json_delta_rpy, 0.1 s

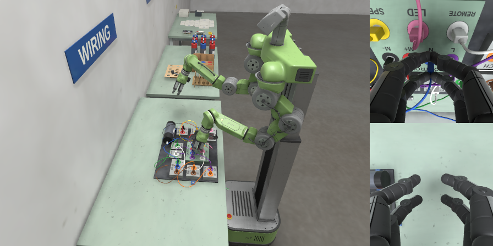R 569 -335 1019, 40 0 -92, 0 -100 0, 29, tips 18 -23 147, 18 23 147, -18 23 147, -18 -23 147. L 403 98 871, 31 0 -95, 0 100 0, 0, tips 18 3 145, 18 -6 147, -18 -8 147, -18 7 147. Base. Camera 372 1277 1925, 7 -80 -59, -100 -8 0

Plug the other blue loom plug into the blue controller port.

{"left": {"position": {"x": -0.1, "y": 0.0, "z": -1.3}}}
